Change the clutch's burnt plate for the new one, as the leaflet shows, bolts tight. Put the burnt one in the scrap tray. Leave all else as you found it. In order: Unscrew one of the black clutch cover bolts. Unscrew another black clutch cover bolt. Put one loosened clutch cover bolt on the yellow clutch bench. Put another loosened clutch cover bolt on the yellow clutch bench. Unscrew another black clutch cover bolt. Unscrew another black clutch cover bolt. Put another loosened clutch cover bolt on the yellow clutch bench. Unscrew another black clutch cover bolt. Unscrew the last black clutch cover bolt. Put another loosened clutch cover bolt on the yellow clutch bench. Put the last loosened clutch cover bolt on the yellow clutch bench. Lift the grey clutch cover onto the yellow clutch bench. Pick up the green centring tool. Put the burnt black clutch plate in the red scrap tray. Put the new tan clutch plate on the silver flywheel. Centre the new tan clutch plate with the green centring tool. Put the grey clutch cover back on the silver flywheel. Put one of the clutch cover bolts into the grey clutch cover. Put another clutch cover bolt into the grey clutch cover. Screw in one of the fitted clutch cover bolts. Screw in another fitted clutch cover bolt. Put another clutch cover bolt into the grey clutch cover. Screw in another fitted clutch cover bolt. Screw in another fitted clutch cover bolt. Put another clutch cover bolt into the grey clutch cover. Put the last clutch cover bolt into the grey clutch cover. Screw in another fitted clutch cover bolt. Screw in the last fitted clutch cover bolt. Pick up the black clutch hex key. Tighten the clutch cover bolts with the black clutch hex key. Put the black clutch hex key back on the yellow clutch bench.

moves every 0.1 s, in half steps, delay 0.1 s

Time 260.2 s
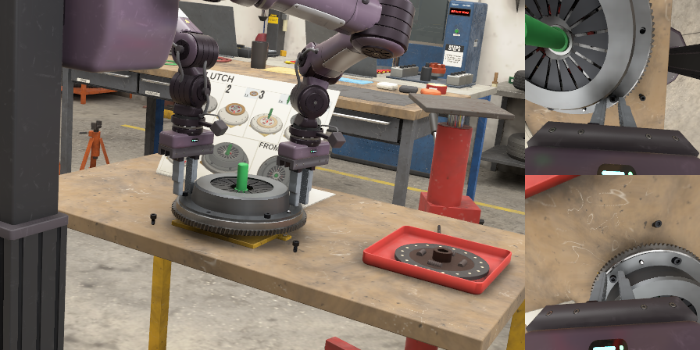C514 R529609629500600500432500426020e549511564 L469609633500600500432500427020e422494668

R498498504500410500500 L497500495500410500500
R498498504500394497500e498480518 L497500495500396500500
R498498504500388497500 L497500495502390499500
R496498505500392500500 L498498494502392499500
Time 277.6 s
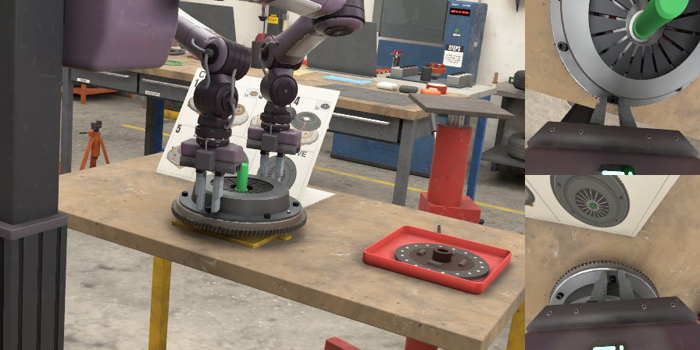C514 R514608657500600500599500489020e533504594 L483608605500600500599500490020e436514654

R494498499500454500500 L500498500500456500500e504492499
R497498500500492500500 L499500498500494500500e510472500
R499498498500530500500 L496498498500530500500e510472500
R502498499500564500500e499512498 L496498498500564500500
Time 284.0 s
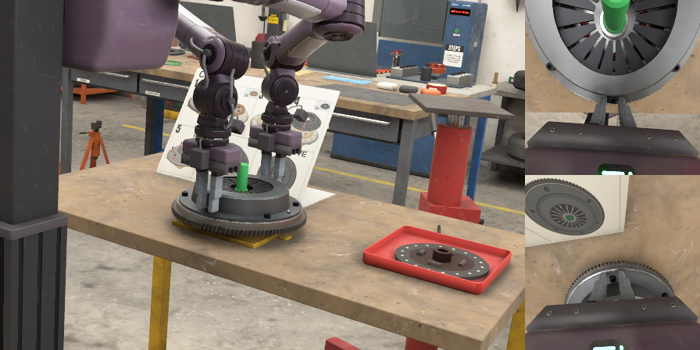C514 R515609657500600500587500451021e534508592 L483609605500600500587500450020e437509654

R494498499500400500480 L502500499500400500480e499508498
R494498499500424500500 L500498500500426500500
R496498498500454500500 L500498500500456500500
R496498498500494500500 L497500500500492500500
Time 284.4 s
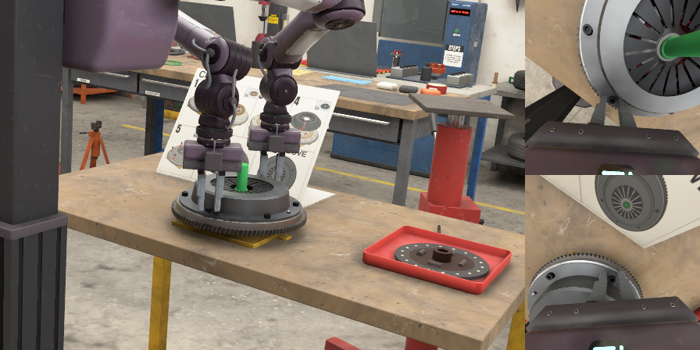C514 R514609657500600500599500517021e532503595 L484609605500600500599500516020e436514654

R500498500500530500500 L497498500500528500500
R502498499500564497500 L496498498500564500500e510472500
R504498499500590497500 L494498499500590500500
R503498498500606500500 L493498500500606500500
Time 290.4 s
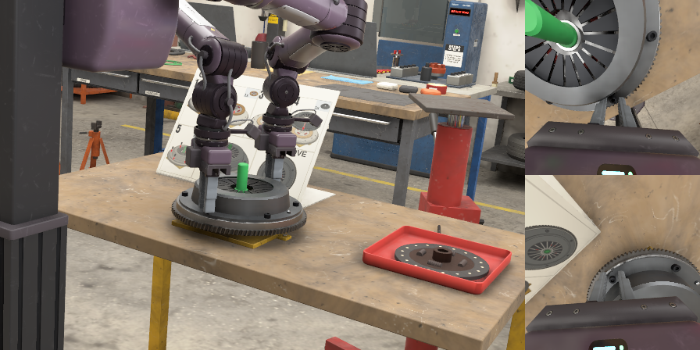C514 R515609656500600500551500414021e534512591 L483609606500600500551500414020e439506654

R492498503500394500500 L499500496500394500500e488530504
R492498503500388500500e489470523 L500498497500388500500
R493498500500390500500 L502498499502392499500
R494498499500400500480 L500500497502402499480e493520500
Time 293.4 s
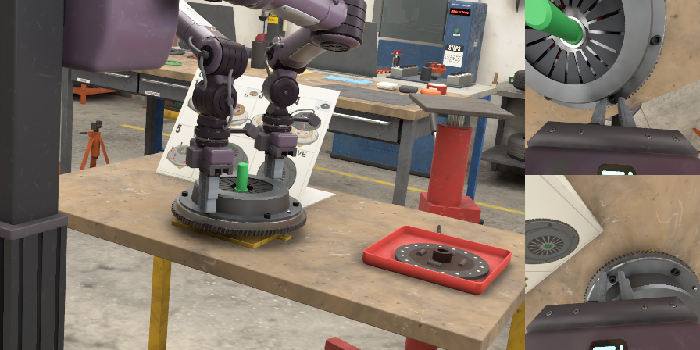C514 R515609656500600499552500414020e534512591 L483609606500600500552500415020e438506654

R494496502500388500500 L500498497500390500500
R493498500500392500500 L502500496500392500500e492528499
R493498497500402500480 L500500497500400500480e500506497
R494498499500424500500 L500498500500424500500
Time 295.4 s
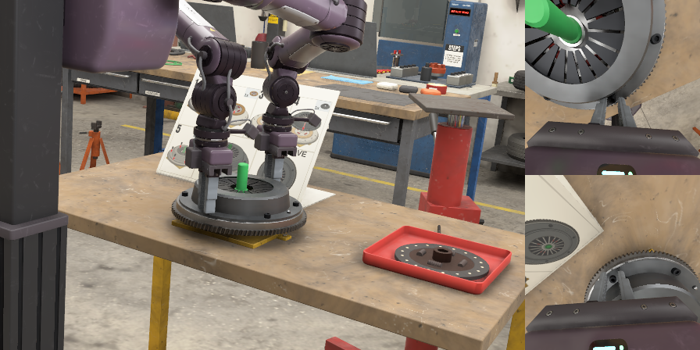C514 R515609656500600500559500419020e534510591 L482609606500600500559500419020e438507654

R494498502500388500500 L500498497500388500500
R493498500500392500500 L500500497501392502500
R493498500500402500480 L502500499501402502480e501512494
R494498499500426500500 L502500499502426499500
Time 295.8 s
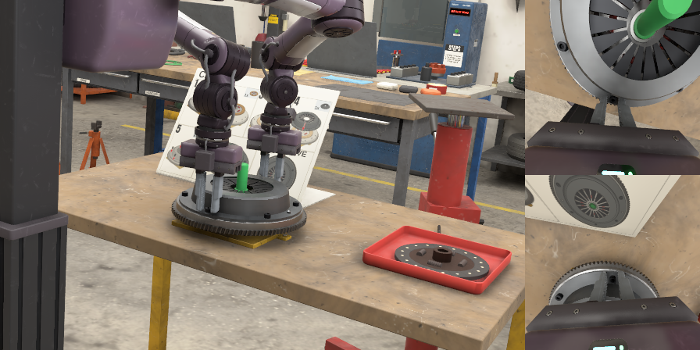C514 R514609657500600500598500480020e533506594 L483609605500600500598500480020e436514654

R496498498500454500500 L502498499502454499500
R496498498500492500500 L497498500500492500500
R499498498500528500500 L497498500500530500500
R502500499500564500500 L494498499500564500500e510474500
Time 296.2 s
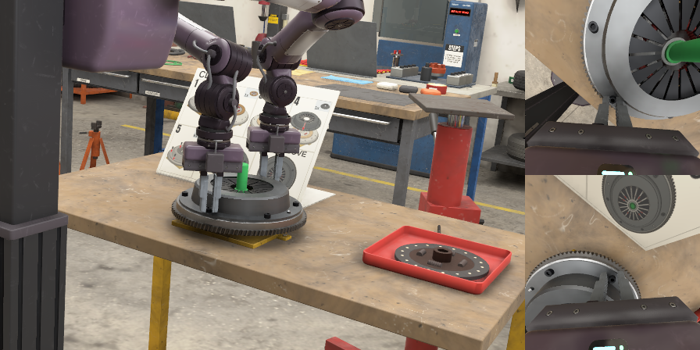C514 R514609657500600500599500515012e532503595 L484609605500600500599500515011e436515654

R503500498500592500500 L494498499500590500500
R503500498500606500500 L494498502500606500500
R502500496502612499500 L494498502500612500500
R502498496502610499500 L494498502500608500500
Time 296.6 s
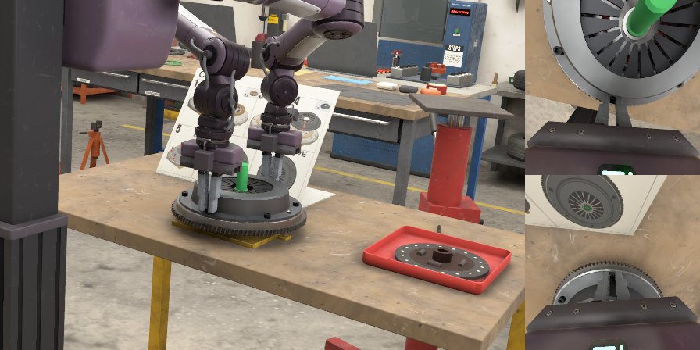C514 R515609657500600500589500453011e533508593 L483609605500600500588500453010e438508654

R501500494500600500510 L495498503500600500510e506480498
R499500496500574500500 L495498503500576500500
R498500497500544500500 L497498502500544500500
R497500500500506500500 L496500501500506500500
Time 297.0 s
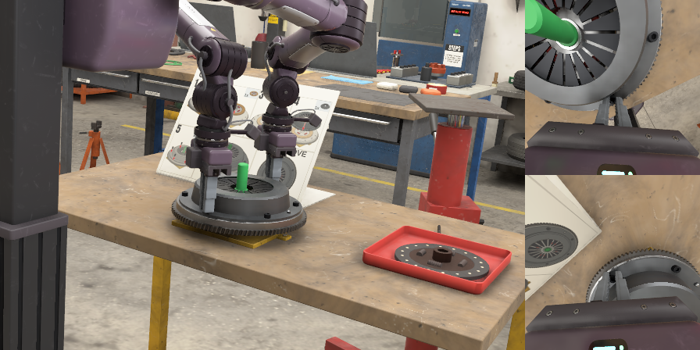C514 R515609656500600500535500406011e534513590 L482609606500600500535500406011e440503653

R497498500500472500500 L499500498500472500500
R497496502500436500500e497478512 L500498497500436500500
R494498502500410500500 L499498496502408499500
R492498503500396500500 L498500497502394499500
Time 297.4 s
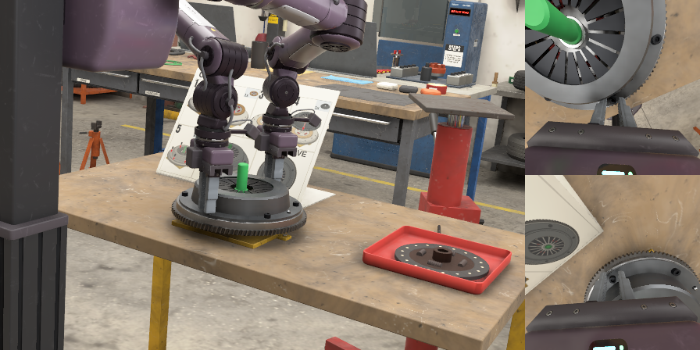C514 R515609656500600500552500414021e534511591 L483609606500600500551500414020e439505654

R492498503500388500500 L500500497500390500500
R493498500500390500500 L502498499500392500500
R494498499500400500480 L502498499500400500480e497510500
R496498498500426500500 L500500497500426500500
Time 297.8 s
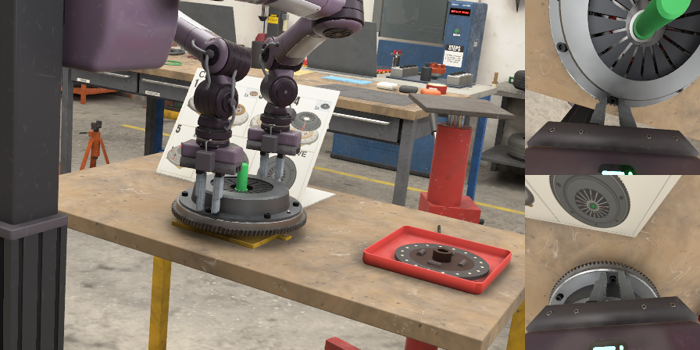C514 R514609657500600500599500489021e533505594 L483609605500600500599500489020e436514654

R496498498500456500500 L499498498502456499500
R496498498500494500500 L497498500500492500500
R499498498500528500500 L497498500500528500500e506484501
R502498499502564499500 L496498501500564500500
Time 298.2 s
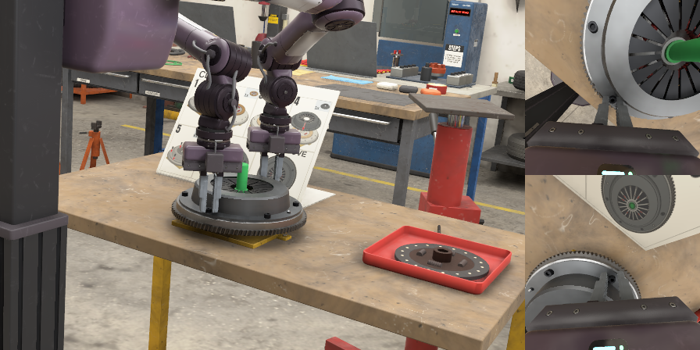C514 R514609657500600500599500515013e532504595 L484609605500600500599500515012e436515654

R503498498500592500500 L494498499500592500500
R503498498500606500500 L494498502500606500500
R503498498500610500500 L494498502502610499500
R502498496500608500500e500518493 L494498502502608499500
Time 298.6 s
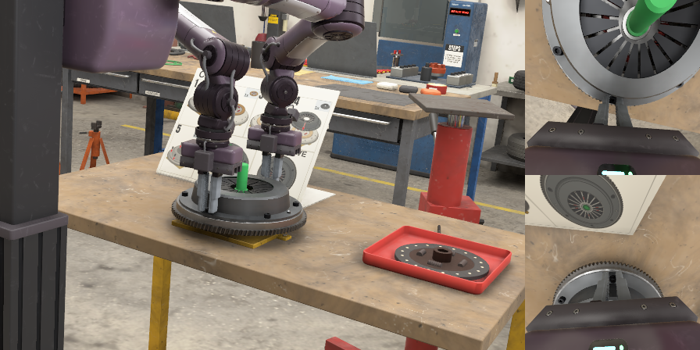C514 R515609656500600500583500444012e534510592 L483609605500600499583500444012e439506654

R502498496502600499510 L495498503500600500510e504480499
R500498497499574498508 L495498503500574500508
R499498498500548500500 L497498502500548500500
R499498498502524499500 L496498501500524500500
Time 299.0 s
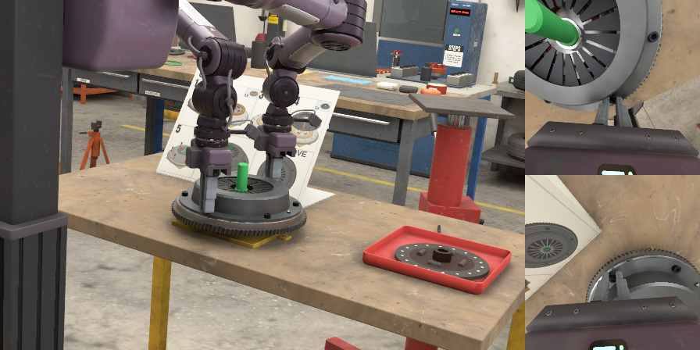C514 R515609656500600499531499405012e534513590 L482609606500600500531500405012e440502653

hold
hold
L497500500
hold
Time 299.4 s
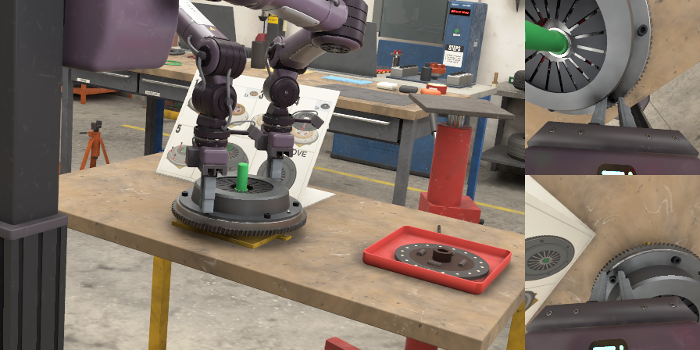C514 R515609656500600500525500403020e534513590 L482609606500600500525500403019e440502653

hold
hold
R497498500500484500500 L499500498500484500500
R496498501500462500500 L499498498500462500500
R495498503500434500500 L499498498500434500500
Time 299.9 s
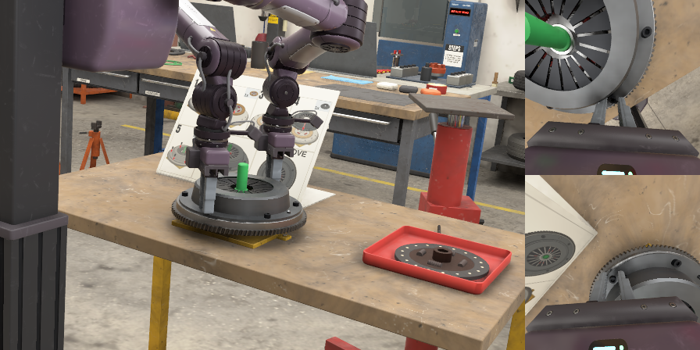C514 R515609656500600500538500408020e534512590 L482609606500600500538500408020e440503653

R495496503500410500500 L500498497502410499500
R494498502499396498500 L499500496502396499500
R494498502500390500500 L499500496500390500500
R493498500500392500500 L502498499500392500500
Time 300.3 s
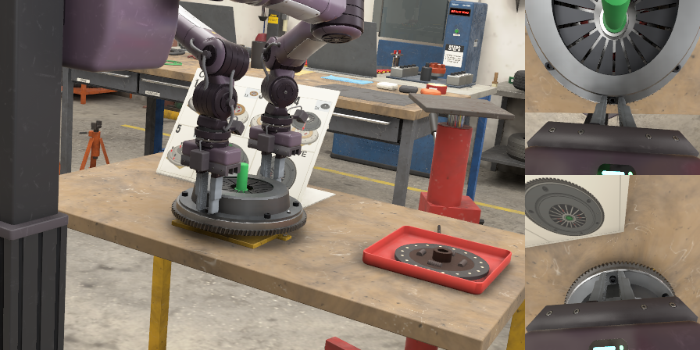C514 R514609657500600500592500460020e533508593 L483609605500600500592500460020e436512654

R494498499500400500480 L502498499500400500480e499508498
R496498498500424500500 L500500500500426500500
R496498498500454500500 L500498500500456500500
R496498498500494500500 L499498498500492500500
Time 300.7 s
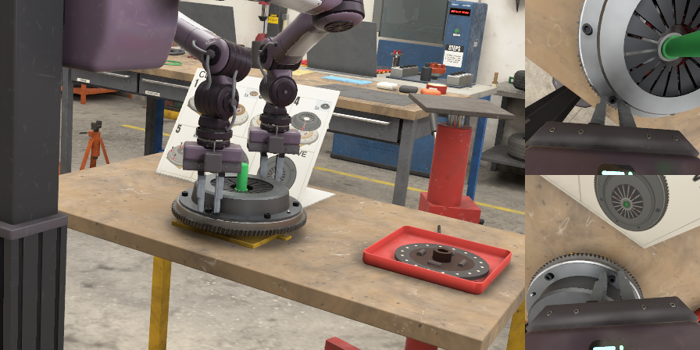C514 R514609657500600500599500517016e532504595 L484609605500600500599500516017e436514654

R497498500500530500500 L496500498500528500500e507484500
R502498499500564500500 L496500498500564500500
R503498498500590500500 L494500499500592500500
R503498498500606500500e500522493 L493500500500606500500
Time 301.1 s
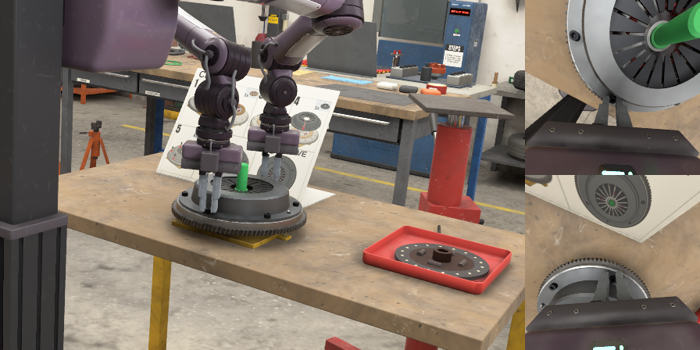C514 R514609657500600500598500483012e533506594 L483609605500600500598500482012e437511654

R502498496502612499500 L494500502502610499500
R502498496502608499500 L494500502502608499500
R501498494500598500510 L494500502500600500510e503486500
R499498496500574500509 L494500502500574500508
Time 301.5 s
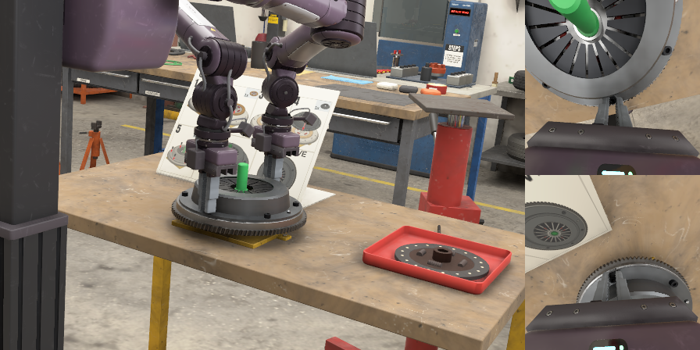C514 R515609656500600500554500416012e534511591 L483609605500600500554500416011e440503653

R498498497500546500500 L496500501500544500500e497506502
R497498500500508500500 L497500500500508500500e489528505
R497498500500472500500 L499498498500472500500
R496498501500436500500 L499498498500436500500
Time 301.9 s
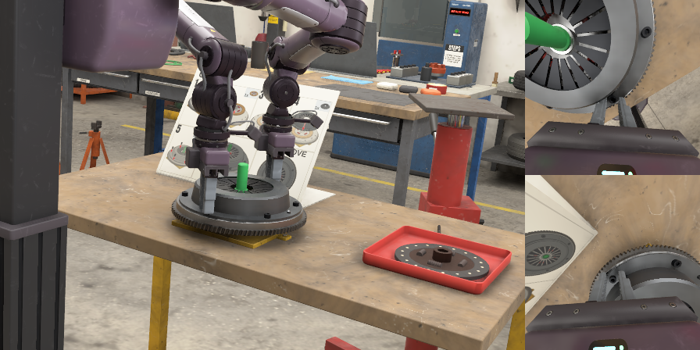C514 R515609656500600500537500407022e534513590 L482609606500600500538500407020e439506654

R494498502500408500500 L500498497500408500500e491520504
R493498505500394500500 L500500497500394500500
R494498502500388500500e489470523 L500500497502388499500
R493498500500392500500 L500498497500392500500e490526500
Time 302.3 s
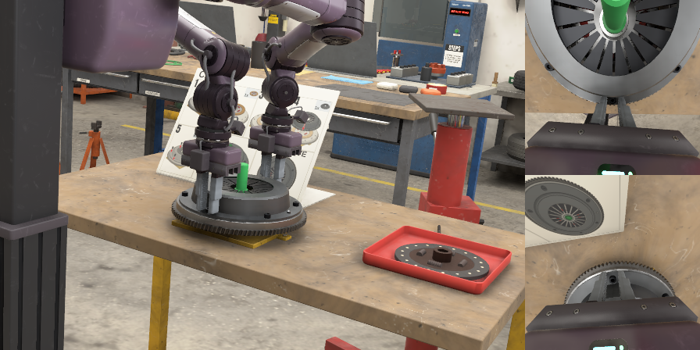C514 R515609657500600499592500460021e533508593 L483609605500600500592500460020e436513654

R493498500502400499480 L502498499500402500480e496514498
R494498499500426500500 L502500499500426500500e503496498
R498498497500456500500 L500500497500454500500
R499498498500494500500 L497498500500492500500e504490499
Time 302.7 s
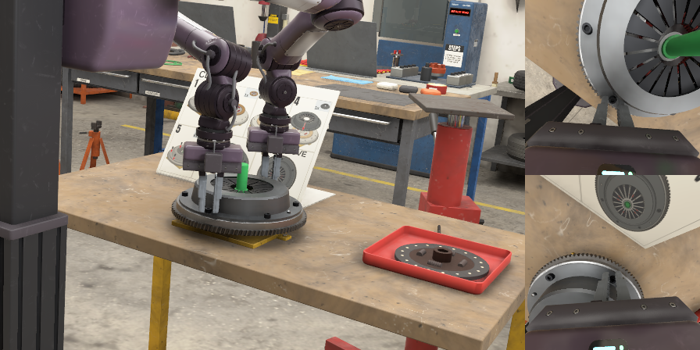C514 R514609657500600500599500516011e532503595 L484609605500600500599500517011e436514654

R500498497500528500500 L497498500500528500500
R503498498500564500500 L496500501500564500500
R503498498499590498500 L494500499500592500500
R502498496499606498500 L494500502502606499500e508472501
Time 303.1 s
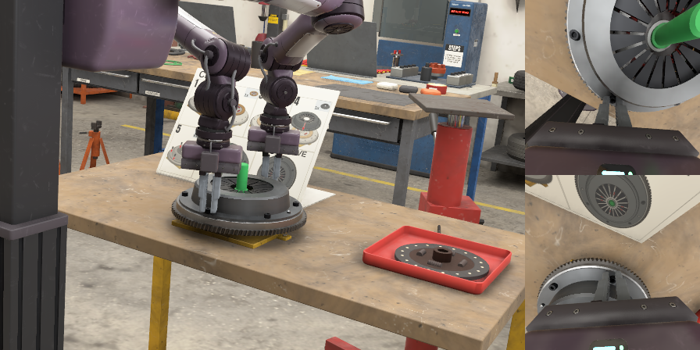C514 R514609657500600500596500473011e533506593 L483609605500600499596500473010e438509654

R502498496500612500500 L494500502502612499500
R501498494500608500500 L494498502500608500500
R501498494502600499510 L495498503500600500510e508476497
R499498496500576500500 L495498503502576499500e502494499
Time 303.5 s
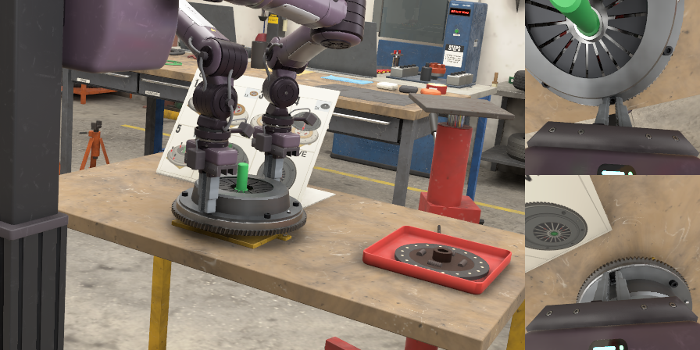C514 R515609656500600500546500411011e534512590 L483609605500600500547500412011e440503653

R498498497500546500500 L497500502502548499500e493510505
R497498500500508500500 L496500501500510500500
R496498501500472500500 L497500500500474500500
R494498502500436500500 L499498496500438500500
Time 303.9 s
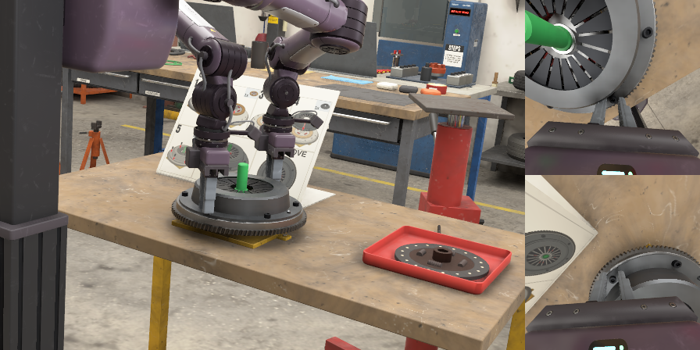C514 R515609656500600500534500406021e534513590 L482609606500600500534500406020e439505654

R494498502500410500500 L499498496500410500500e490528503
R495496503500396500500 L500500497500394500500
R494498502499390498500 L502500496500388500500e488532501
R493498500500392500500 L500498497500392500500
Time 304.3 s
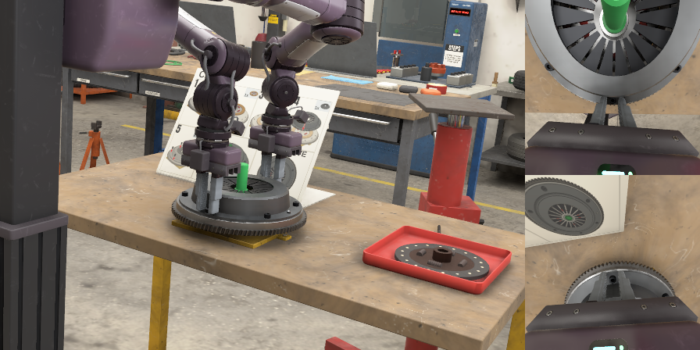C514 R515609657500600499592499460021e533508593 L483609605500600500592500460020e436512654

R492498499500400500480e493472515 L502498499502402499480e493520497
R496498498500424500500 L502500499502424499500e502504496
R496498498500456500500 L499498498500454500500e507484500
R496498498500494500500 L497498500500494500500
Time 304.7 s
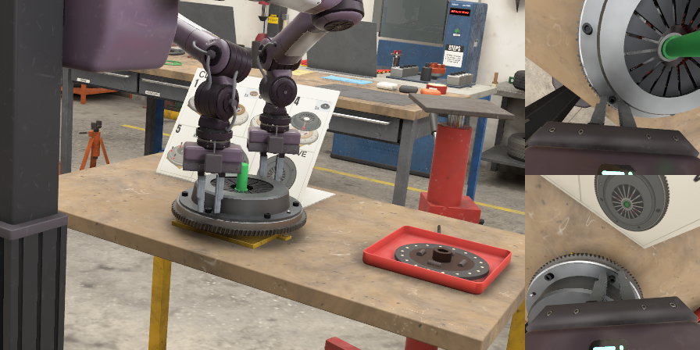C514 R514609657500600500599500516021e532503595 L484609605500600500599500517012e436514654

R499498498500528500500 L497498500500530500500
R502498499500564500500 L496498498500564500500
R503498498500590500500 L494498499500590500500
R503498498502606499500 L493500500500606500500
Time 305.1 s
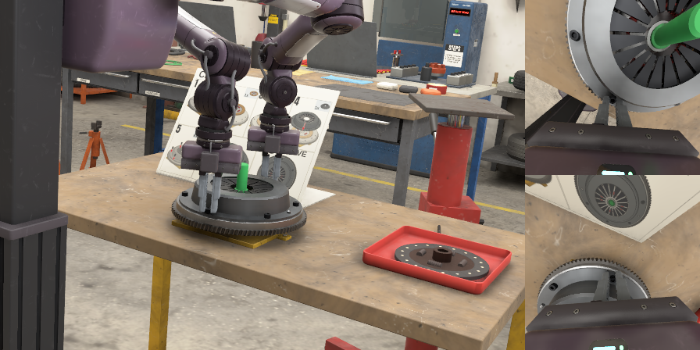C514 R514609657500600499596500474011e533507593 L483609605500600500597500474012e438509654

R502498496502614499500 L493500500500614500500
R501498494500610500500 L493500500500610500500
R501498494500600500510 L494500502500600500510e504480499
R500498497500576500508 L495500503500576500509e495508503
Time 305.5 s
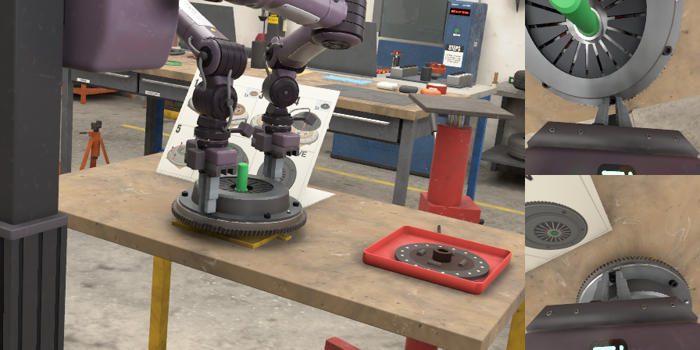C514 R515609656500600500554500416012e534511591 L483609605500600500554500416011e440503653

R499498498500548500500 L496500501500550500500
R499498498500524500500 L497500502500524500500
L498498501
R496500498
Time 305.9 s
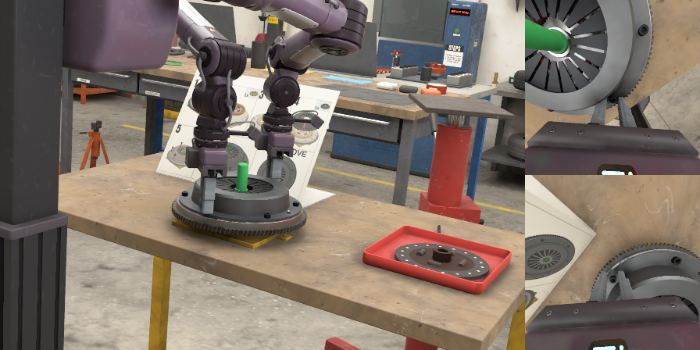C514 R516609656500600500525500403020e534514589 L482609606500600500525500403020e440503653

L497498500500500500500
hold
hold
R497482500499500498504 L498486501
R499460498e506476501 L497470500
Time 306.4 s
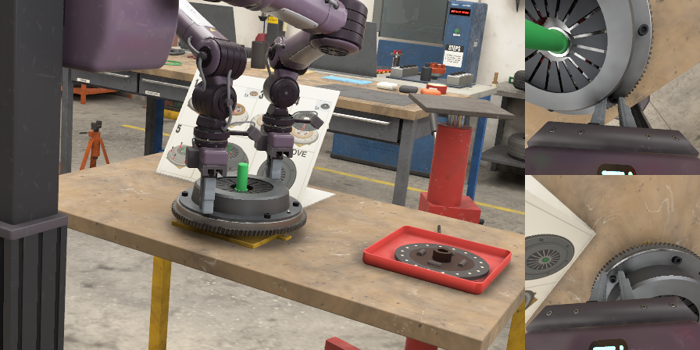C514 R515609656500600500525500403020e534514589 L482609606500600500525500403020e440503653

R499432498500496500500e514446502 L498450501
R505412494500490500500e518422502 L498432501499500498510
R524408485500482500500e523410491 L497420502492492496500
R543418474500476500500 L489418505484482494500
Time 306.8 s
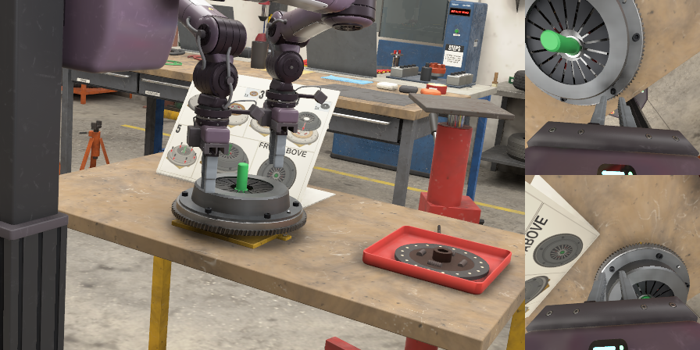C514 R518591654500600500533500405024e539498588 L482595606501600497528497404020e436495658

R564444462500472500500 L483424514477476492500
R579470456498468501500e526432457 L477432523473474490500
R587490453497466500500e519438462 L470444531472472488500
R587496453499464498500e522472455 L465454537472470485500
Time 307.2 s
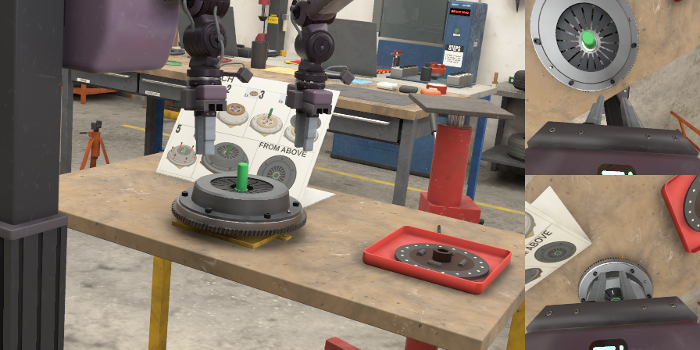C514 R535583645500600500554500416024e545485577 L478579611511597479545476414030e416492672

R584504450500464500500 L463462544473470483500
R586500451500464500500 L464468546474470481500
R588500452500464500500 L462472547474470481500
R587502450500464500500 L463470551475470479500
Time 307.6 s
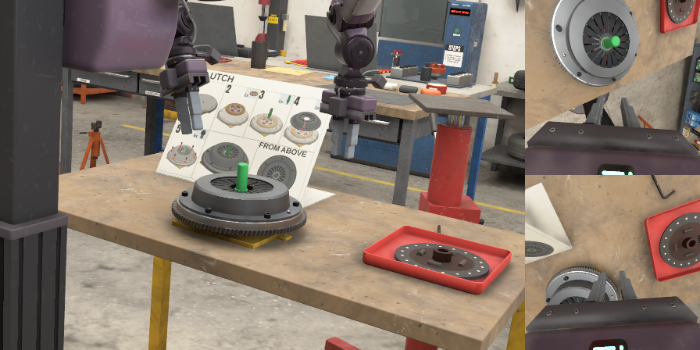C514 R555584634500600500575500434024e550483566 L471572622531589465558454433030e384496678

R588500452500466500500 L462470554477470477500
R587500453500468500500 L462470554481472477500
R586502451500472497500e508514477 L463472551485476479500
R581502455500476497500e508520480 L467476546488480484500
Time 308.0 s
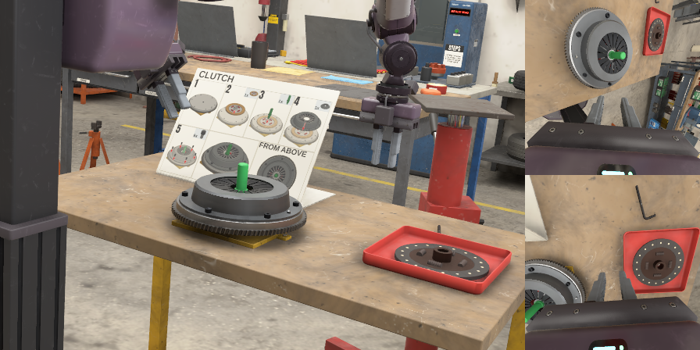C514 R572584625500600500588500452024e552483560 L464566633550577461561436452030e359498674

R560502464500482500500e503510493 L476482535492486489500
R538500478500490500500 L483488522495492493500
R519498489 L491494511
R503498498500498500500
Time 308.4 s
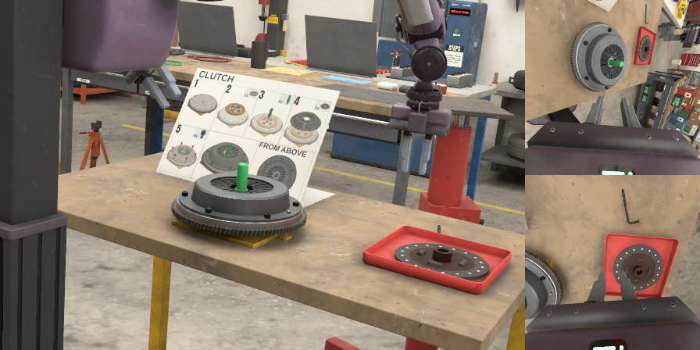C514 R584585618500600500593500463024e553485556 L459562640560571462560429462030e344498666

hold
hold
R498498497
hold
hold
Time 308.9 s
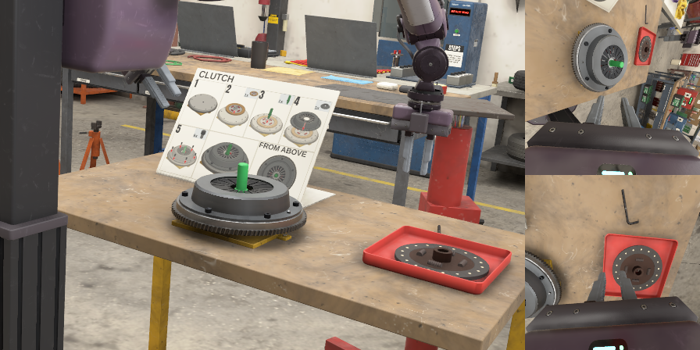C514 R584585618500600500593500463024e553485556 L459563640559571462560430462030e343498666

R498496497 L499500498
hold
hold
hold
B502497502
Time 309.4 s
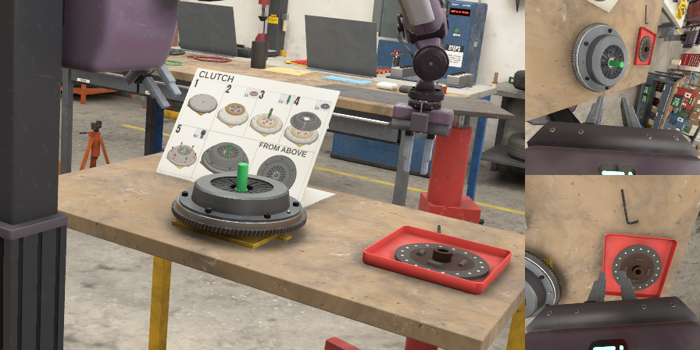C514 R584584618500600500593500463024e553485556 L459563640559571462560430462030e344498666

B509489508
B519477516
L507500500498500501500 B528467523
B534460528
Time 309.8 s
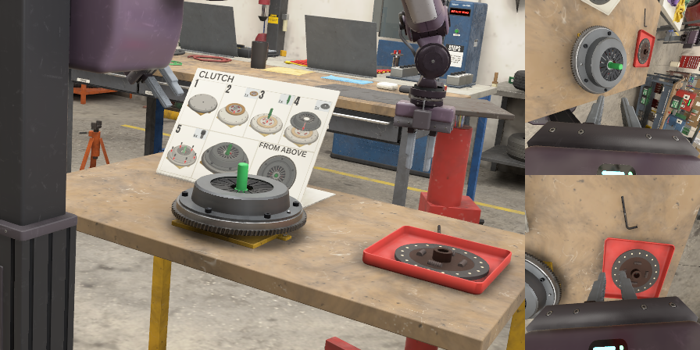C514 R587583622501600500594499466024e559485560 L462562641561571464560429463030e347498665

B536458529
B534461528
B528467523
R488490495 B520476517
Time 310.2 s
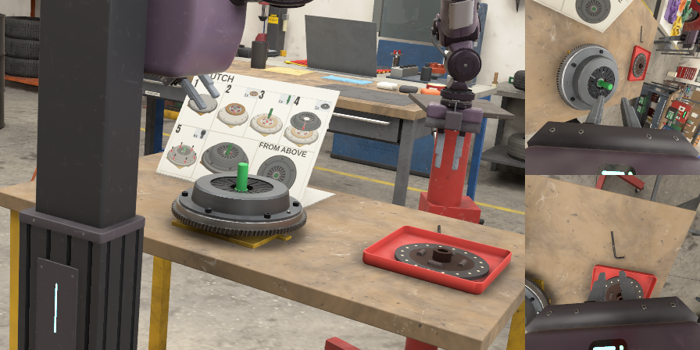C514 R607585641499600500597501474024e581485576 L481563649563571468564430469030e362498662

B510488509
L491498496
hold
hold
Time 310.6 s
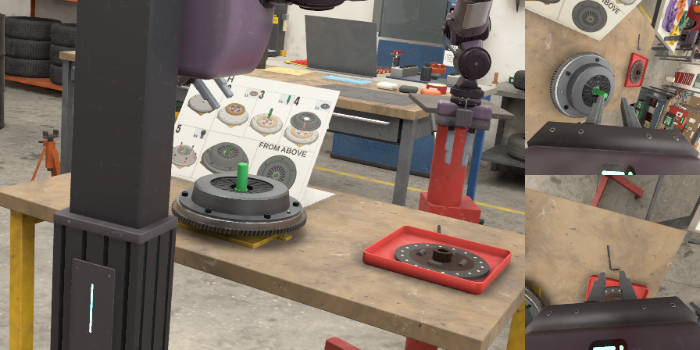C514 R612584647500600500597500477024e590485581 L485563651564571471565429471030e366498660

hold
hold
hold
hold
